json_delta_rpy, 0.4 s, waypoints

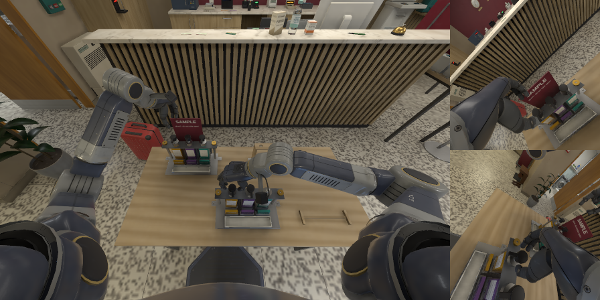R 345 -27 190, 0 0 -100, 25 97 0, 39, tips 15 20 124, 24 73 125, 6 73 125, -10 40 65, -22 39 60. L 578 220 314, 0 0 -100, -99 17 0, 48, tips 15 -15 124, 24 -78 126, 7 -78 126, -10 -40 66, -21 -39 59. Base. Head 0 52. Camera 109 0 719, 61 0 -79, 0 -100 0

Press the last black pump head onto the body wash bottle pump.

{"right": {"position": {"x": -0.6, "y": 0.0, "z": 26.6}, "grip": 0.41, "thumb": {"thumb_x": 0.2, "thumb_y": 0.1, "thumb_z": 0.0}, "index": {"index_x": 0.0, "index_y": 0.1, "index_z": 0.0}, "middle": {"middle_x": 0.0, "middle_y": -0.1, "middle_z": 0.0}, "ring": {"ring_x": 0.0, "ring_y": 0.0, "ring_z": 1.4}, "little": {"little_x": 0.3, "little_y": 0.1, "little_z": 0.1}}, "left": {"position": {"x": -0.1, "y": 0.1, "z": -0.1}, "thumb": {"thumb_x": 0.1, "thumb_y": 0.2, "thumb_z": 0.0}, "index": {"index_x": 0.0, "index_y": -0.5, "index_z": 0.0}, "ring": {"ring_x": -0.1, "ring_y": -0.7, "ring_z": -0.6}, "little": {"little_x": 0.3, "little_y": 0.0, "little_z": 0.0}}}
